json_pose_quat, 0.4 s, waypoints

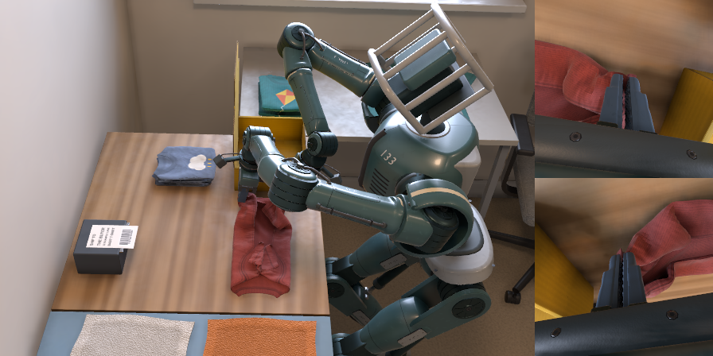R 339 -75 62, 40 -3 -92, 2 100 -3, 2. L 455 -77 65, 18 -7 -98, -2 -100 6, 5. Base. Camera 432 1168 1220, -3 -75 -66, -100 1 3
{"right": {"position": [0.339, -0.075, 0.062], "rotation": [0.204, 0.005, 0.979, -0.014], "gripper": 0.002}, "left": {"position": [0.455, -0.077, 0.065], "rotation": [0.033, 0.995, -0.005, 0.090], "gripper": 0.005}, "base": [0.000, 0.000, 0.000]}

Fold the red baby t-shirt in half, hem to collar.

{"right": {"position": [0.340, -0.050, 0.098], "rotation": [0.201, 0.007, 0.979, -0.006], "gripper": 0.000}, "left": {"position": [0.455, -0.053, 0.101], "rotation": [0.025, 0.996, -0.006, 0.090], "gripper": 0.007}, "base": [-0.001, 0.000, 0.000]}
